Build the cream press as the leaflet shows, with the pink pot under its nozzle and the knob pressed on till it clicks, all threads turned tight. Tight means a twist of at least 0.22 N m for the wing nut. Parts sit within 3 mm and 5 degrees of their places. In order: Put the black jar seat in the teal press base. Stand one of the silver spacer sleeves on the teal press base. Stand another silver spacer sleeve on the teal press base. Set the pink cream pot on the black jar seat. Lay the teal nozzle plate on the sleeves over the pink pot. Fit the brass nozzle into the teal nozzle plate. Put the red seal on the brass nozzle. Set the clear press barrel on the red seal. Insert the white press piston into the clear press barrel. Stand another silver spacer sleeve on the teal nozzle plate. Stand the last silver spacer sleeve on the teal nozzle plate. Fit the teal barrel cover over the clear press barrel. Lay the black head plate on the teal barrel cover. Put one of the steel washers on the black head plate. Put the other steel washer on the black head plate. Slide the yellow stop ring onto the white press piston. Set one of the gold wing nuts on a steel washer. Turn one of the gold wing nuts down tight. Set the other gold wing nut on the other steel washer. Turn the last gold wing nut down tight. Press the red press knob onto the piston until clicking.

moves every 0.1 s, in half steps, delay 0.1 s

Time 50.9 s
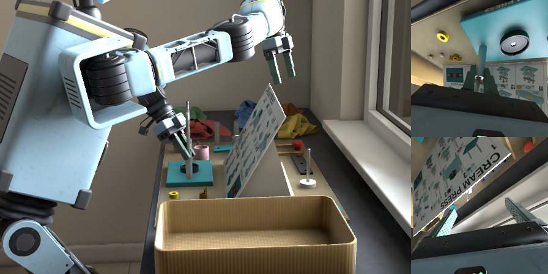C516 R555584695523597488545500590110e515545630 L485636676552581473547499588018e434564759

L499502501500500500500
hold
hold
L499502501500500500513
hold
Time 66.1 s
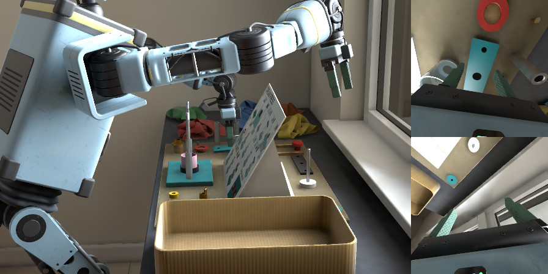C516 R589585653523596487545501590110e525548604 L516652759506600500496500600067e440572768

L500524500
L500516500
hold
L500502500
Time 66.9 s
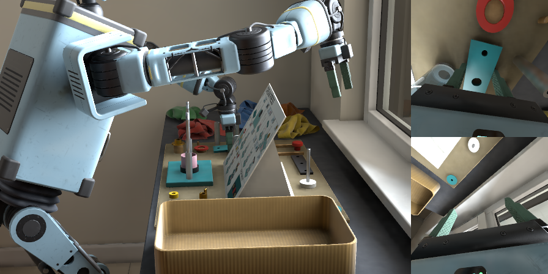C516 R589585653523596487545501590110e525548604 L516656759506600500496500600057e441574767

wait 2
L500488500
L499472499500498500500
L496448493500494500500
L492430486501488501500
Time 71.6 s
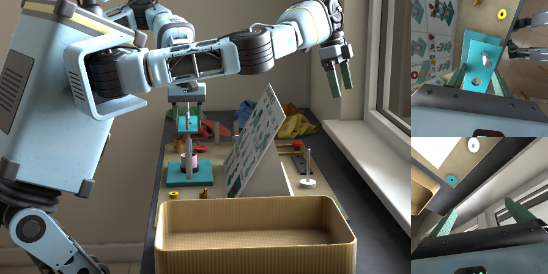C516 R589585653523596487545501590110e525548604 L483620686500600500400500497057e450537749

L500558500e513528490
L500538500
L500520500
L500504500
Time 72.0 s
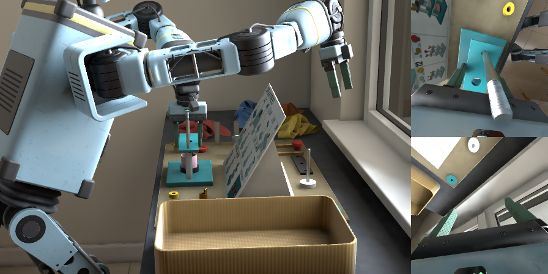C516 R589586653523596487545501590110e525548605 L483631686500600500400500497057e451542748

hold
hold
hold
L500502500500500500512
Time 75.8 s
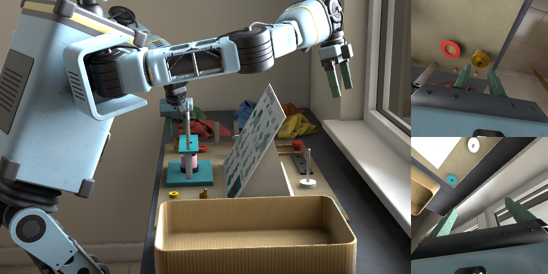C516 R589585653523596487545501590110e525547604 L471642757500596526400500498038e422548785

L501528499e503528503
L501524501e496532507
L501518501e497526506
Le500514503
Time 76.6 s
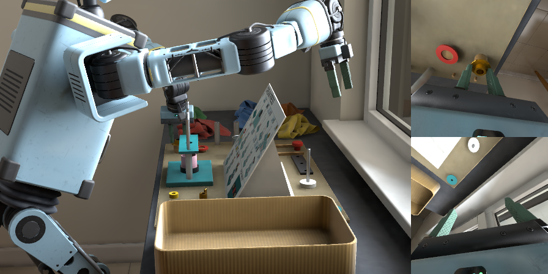C516 R589585653523596487545501590110e525548604 L471648757500596526400500498025e422554786

L500500500
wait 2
L500488500500500500490
L500472500
L499450499
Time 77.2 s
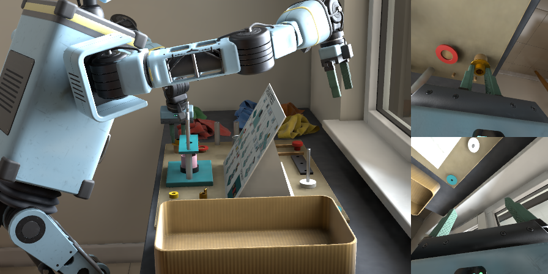C516 R589585653523596487545501590110e525548604 L471646757500596526400500498024e421553786

L496436493
L486430474500502500500
L475434454500504500500
L464444434500508500500e507462487
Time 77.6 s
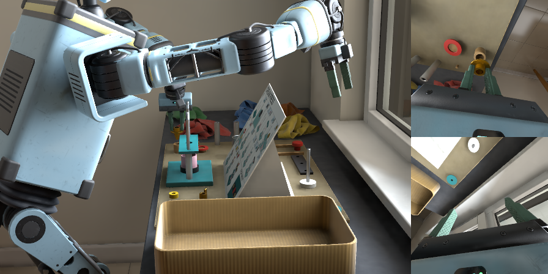C516 R589585653523596487545501590110e525548604 L469633753501597526400501499024e419545787

Re499498499 L456454417501510501500e520462478
L455458407501510501500e532464469
L460462402499510501500
L480464399499512501500
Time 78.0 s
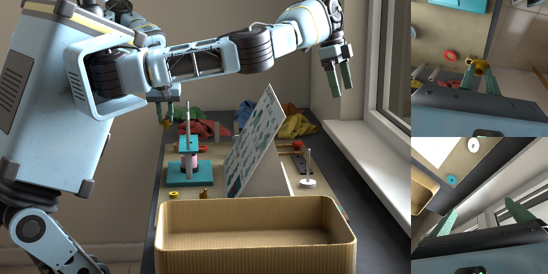C516 R589586653523596487545501590110e525548604 L461622735503596526400501506024e425538780

L503472400499512501500
L531480403500512500500e569488425
L554488406500510500500e569494416
L572494413500510500500e562504420
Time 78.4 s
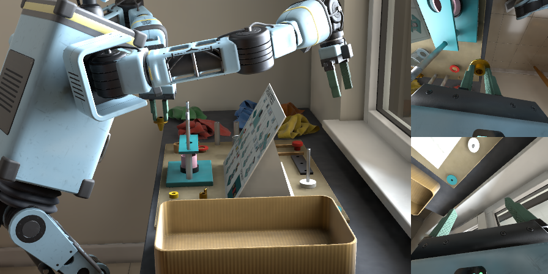C516 R589585653523596487545501590110e525548604 L464617714505597526401501515024e439535765

L580498419499510499500e555514422
L574506433499510499500e545520431
L563510447499510499500e532516447
L540514467
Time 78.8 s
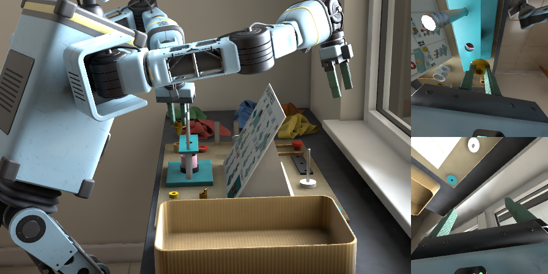C516 R589585653523596487545501590110e525548604 L479617697506597525402500522024e450538750

L520514486
L509508497
hold
hold
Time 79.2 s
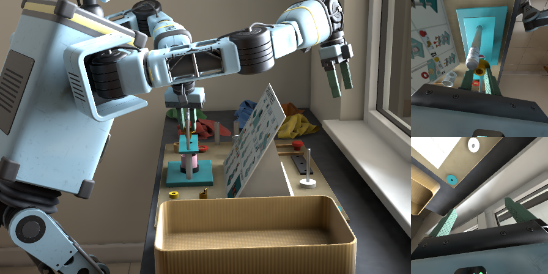C516 R589585653523596487545501590110e525548604 L483619694507597525403501524024e451540747

hold
L499502501
L497506500
L497512500
L500514500
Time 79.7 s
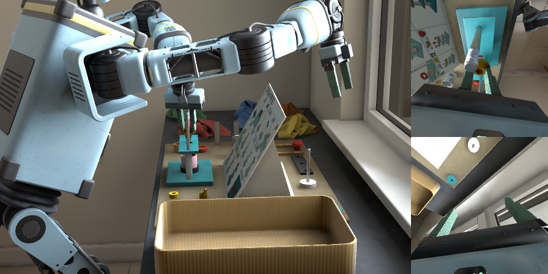C516 R589585653523596487545501590110e525548604 L483621694507597525403501524024e451541747

L500518500
L500522500
L500526500
L500524500
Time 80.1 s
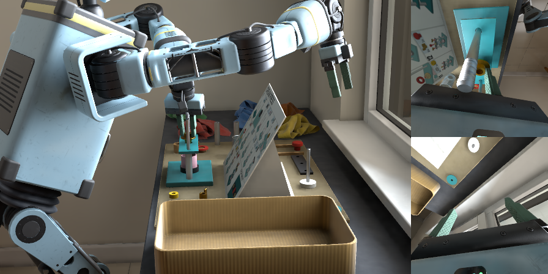C516 R589585653523596487545501590110e525548604 L483625694507597525403501524024e452544747

L500518500
L500510500
L500504500
hold
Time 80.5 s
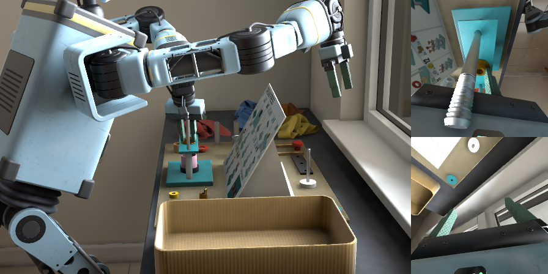C516 R589585653523596487545501590110e525548604 L483628694507597525403501524024e453545747

hold
L500502500500500500512
hold
hold
hold
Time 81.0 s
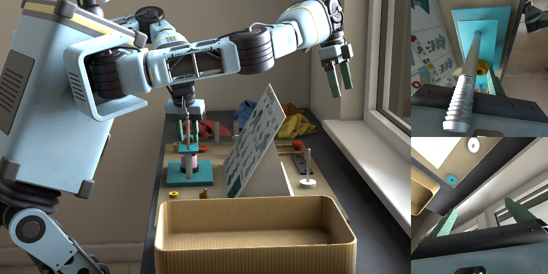C516 R589585653523596487545501590110e525548604 L483628694507597525403501524036e453545746

L501494501
L504484504
L517474514500502500500
L532466530499504501503
L552464547497506500506
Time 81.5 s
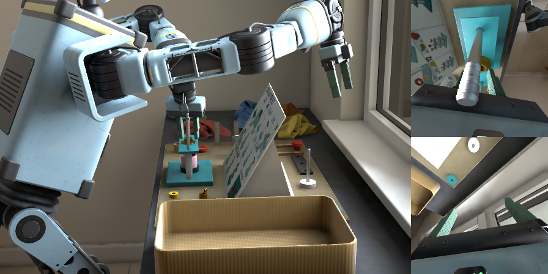C516 R589585653523596487545501590110e525548604 L486624696507597525403500525036e451543749

L566472562497508500500
L573480572500508500504
L571488579500508500500e485502528
L560498584499510501504e484508532
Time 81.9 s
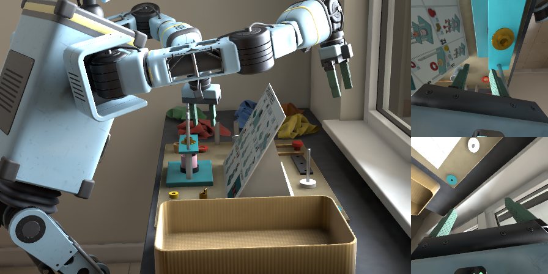C516 R589585653523596487545501590110e525548604 L499619710508597523405500530046e448543755

L541512588497512500500e478510541
L519528591497512500504e475516546
L495542589500510500500e467520555
L475558583500510500504
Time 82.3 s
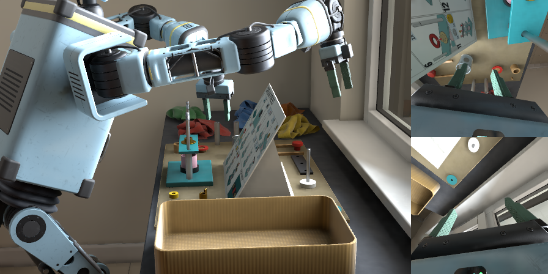C516 R589585653523596487545501590110e525548604 L506622730509597521407500537054e442547765

L465560579499510499500
L459562576499508501504
L455564574499508501500
L461562566499508501500
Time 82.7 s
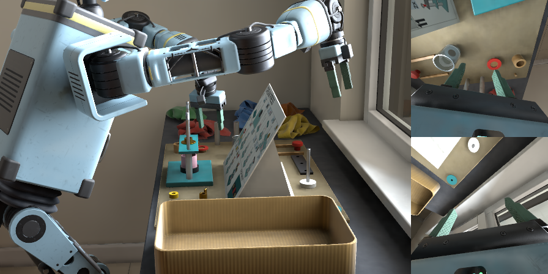C516 R589585653523596487545501590110e525548604 L498636747510598520410500544062e433553777

L470558555499506501500
L478548538499504501500
L488532520
L496518507500500500503
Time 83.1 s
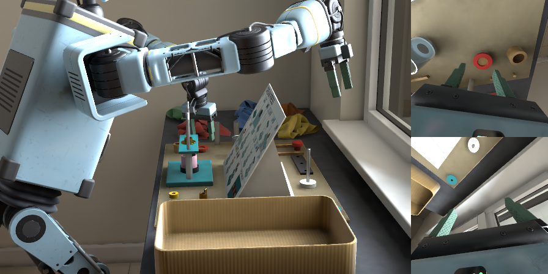C516 R589585653523596487545501590110e525548604 L492647758510598518412500548062e427558782

hold
L500502500
hold
hold
hold
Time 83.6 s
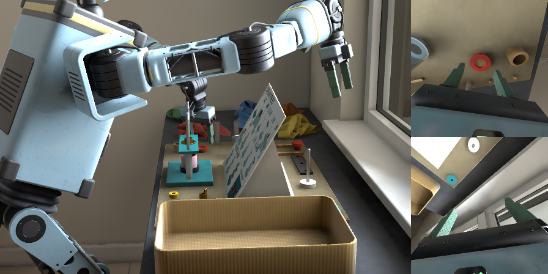C516 R589585653523596487545501590110e525548604 L492649758510598519412500547065e427559782

hold
L500506500
L500512500501500499500
L500520500
L500524500
L500522500
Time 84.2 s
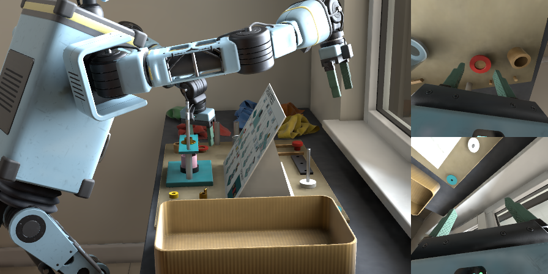C516 R589585653523596487545501590110e525548604 L491652758510598519412500547065e428561782

L500514500
L500508500
hold
L500500500
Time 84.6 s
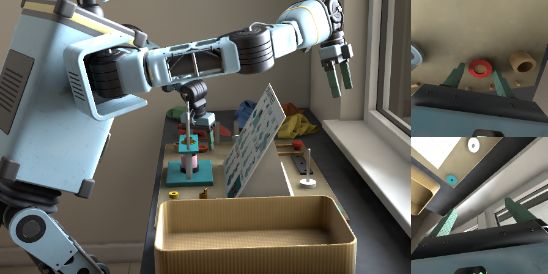C516 R589585653523596487545501590110e525548604 L492655758510598519412500547065e428563781

L500498500499502499481
Le500492500
L500500500500500500500
R500500500
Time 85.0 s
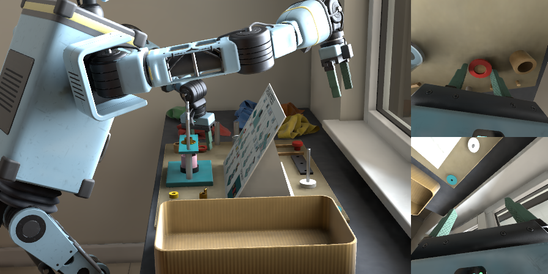C516 R589585653523596487545501590110e525547604 L492655758511598519412501548050e428562781

hold
L500500500500500500496
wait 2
L499488499
L494474497
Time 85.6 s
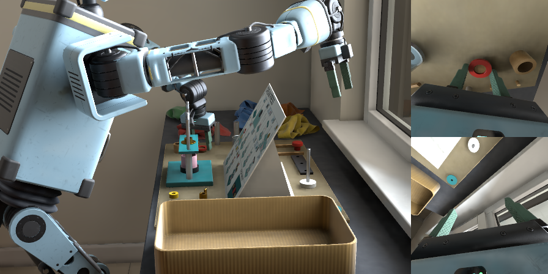C516 R589585653523596487545501590110e525547604 L491655758511598519412500548049e428561781

L482454493
L465440487
L447432477
L434430469
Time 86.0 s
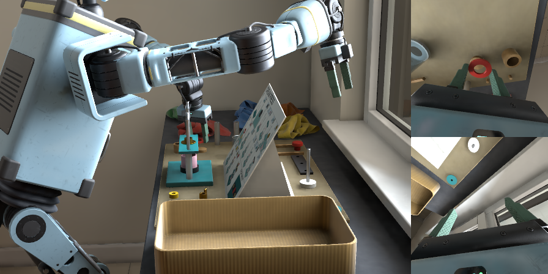C516 R589585653523596487545501590110e525547604 L486644756511598519412501548049e423553785

L428432464
L430434457e470452510
L436440445
L444448431
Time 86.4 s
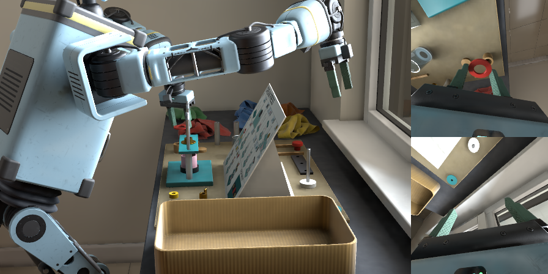C516 R589585653523596487545501590110e524546604 L472629747512597519412501548049e416543787

L457466416
Re501500499 L474474405e556478457
L489486397e573482440
L499494395
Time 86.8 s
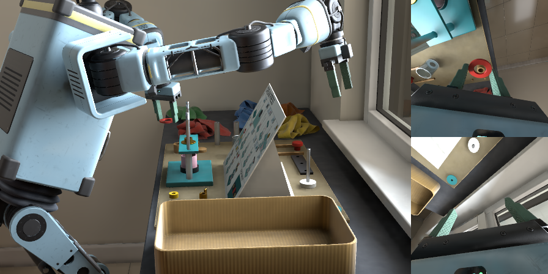C516 R589586653523596487545502590110e525547604 L464622728511598519412501548049e427540779

L514494397
L525502403
L548502414
L565502426e552510427
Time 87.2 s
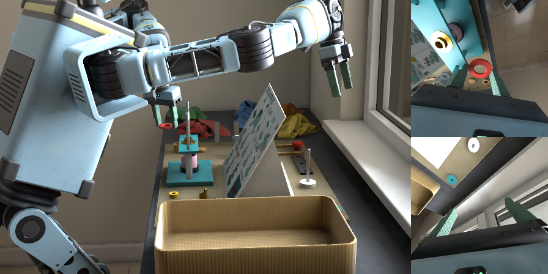C516 R589585653523596487545501590110e524547604 L468621706511598518412501548049e443541763

L570506446e540510435
Re501508501 L564512463
L543514478
L521514490
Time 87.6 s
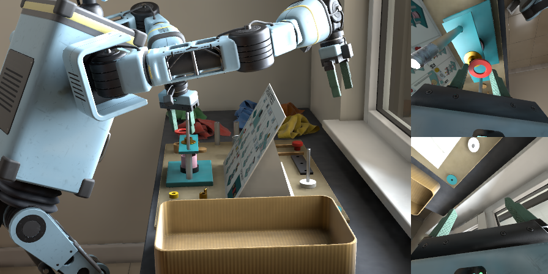C516 R589585653523597487545501590110e525548605 L482623695510598518412501548049e450544752

hold
hold
hold
hold
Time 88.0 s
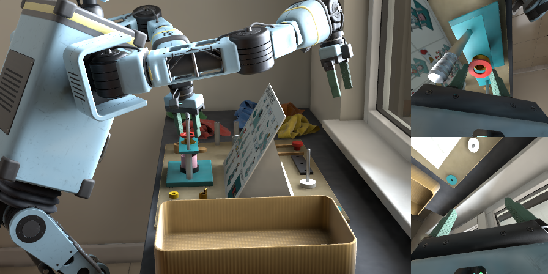C516 R589585653523596487545501590110e525548604 L484624695511598518412501548049e450544752

L500504500
L500508500500498500500
L500514500
L499516501
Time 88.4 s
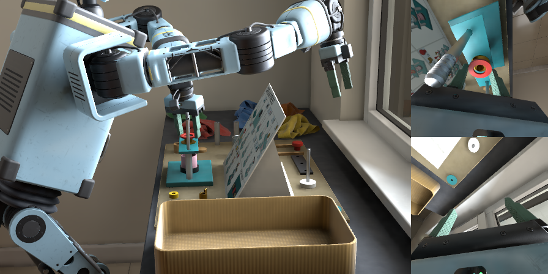C516 R589585653523596487545501590110e525548604 L484626695511598518412501547049e450545752

L499516501
L500514500
L501512499
L500508500
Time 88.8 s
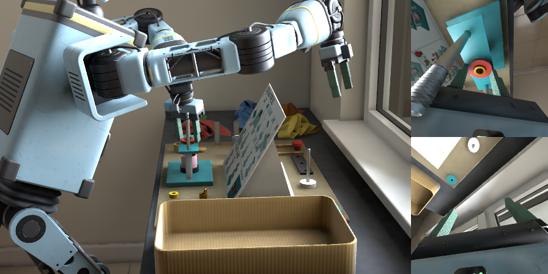C516 R589585653523596487545501590110e525548604 L484629695511598518412501547049e451547751

L500504500
hold
hold
L500500500
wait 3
L500500500500500500512
hold
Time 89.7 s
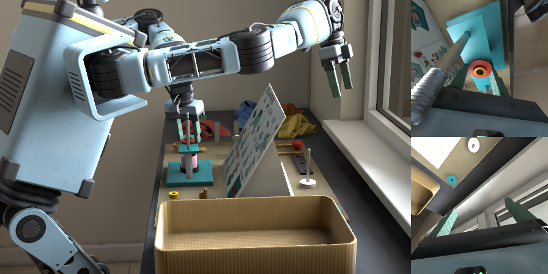C516 R589585653523596487545501590110e525548604 L484629695511598518412501547049e451547751

hold
hold
L500496500
L500486500
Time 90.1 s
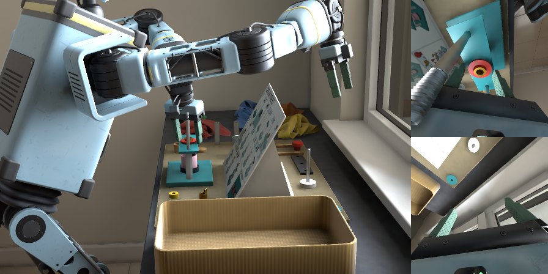C516 R589585653523596487545501590110e525548604 L484629695511598518412501547061e451547751

L500466500500502500500
L500436500500508500500
L501412501501516501500
L501398501503522500500
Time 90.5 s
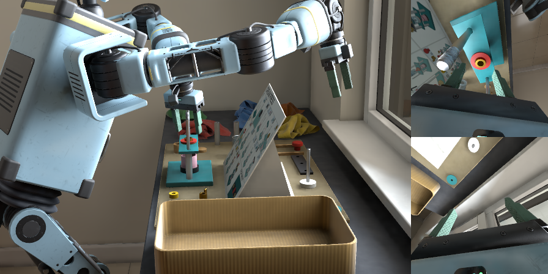C516 R589585653523596487545501590110e525548604 L484616695512598518415501553061e448540753

L508398506503524500503
L518410519501526499500
L532438533500528500500e474472525
L547478552501530501500
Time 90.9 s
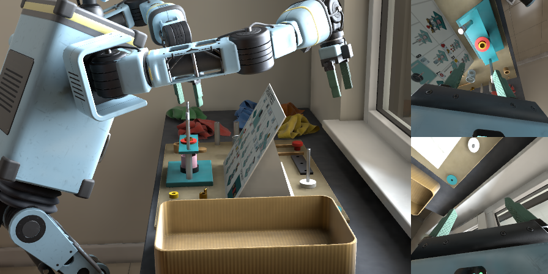C516 R589585653523596487545501590110e525548604 L487597699516597516427501568064e443531757

L559516563501532499500
L563546564501530499500
L563560567501526499503
L563566567501522499500
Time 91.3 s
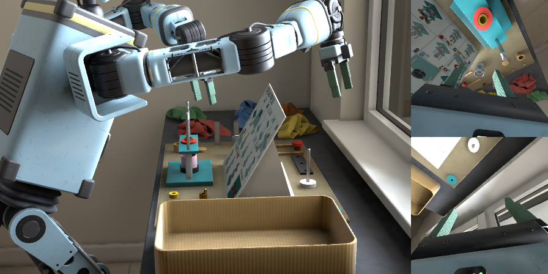C516 R589585653523596487545501590110e525548604 L500605713519597513443500582067e441539764

L563566567500522497500
L564566566500524497500
L563566567503524497500e504546507
L563566564503524497500e503540503
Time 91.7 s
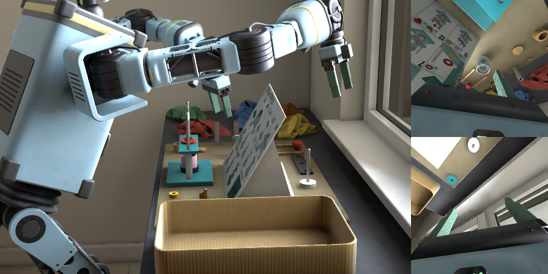C516 R589585653523596487545501590110e525548604 L513619728522597511458499591067e441550768

L559564560500522497503
L550562549500518497500
L538552536500514497500
L522536520
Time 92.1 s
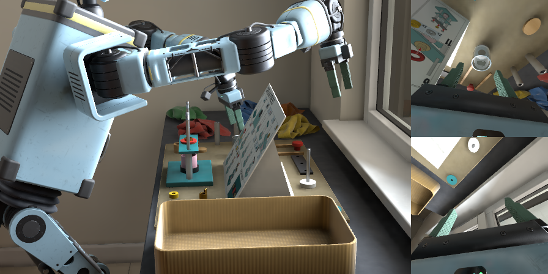C516 R589585653523596487545501590110e525548604 L524633739524597508471499596070e443559767

L510520507
L503510500
hold
hold
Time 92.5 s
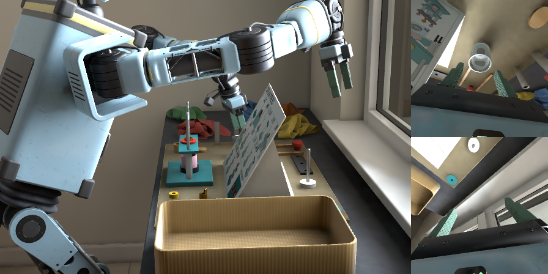C516 R589585653523596487545501590110e525548604 L525636740525597508471499596070e443562766

L500504500
L500512500
L499522499
L499530499
